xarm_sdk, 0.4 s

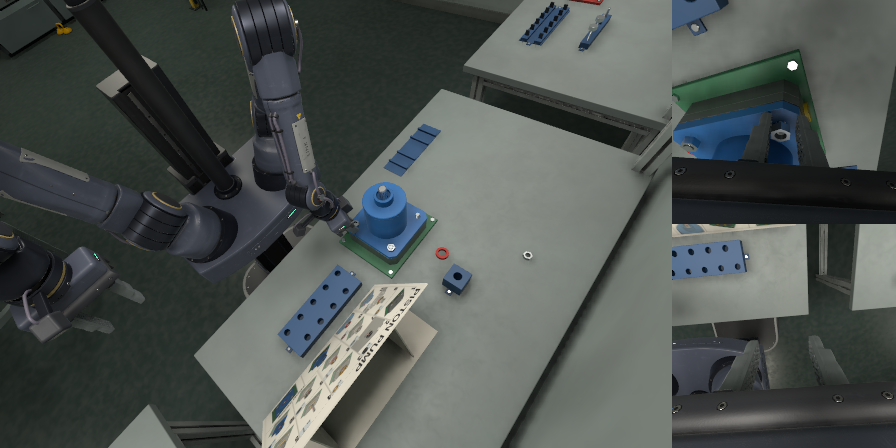R 302 -320 1202, 0 0 -100, 0 -100 0, 50. L 344 131 877, 13 32 -94, -92 38 0, 24. Base. Camera 732 -143 1649, -46 27 -84, 74 65 -19
right.set_servo_cartesian([302.2, -320.2, 1202.2, -179.9, 0.0, 0.0])
right.set_gripper_position(388)
left.set_servo_cartesian([344.3, 130.9, 877.4, -179.8, 20.0, -112.4])
left.set_gripper_position(188)
base.move(0.0, 0.0, 0.0)

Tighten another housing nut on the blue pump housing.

right.set_servo_cartesian([301.3, -320.2, 1202.4, -180.0, 0.0, 0.0])
left.set_servo_cartesian([356.9, 148.7, 877.9, -180.2, 19.9, -112.7])
left.set_gripper_position(185)
base.move(-0.2, 0.0, 0.0)
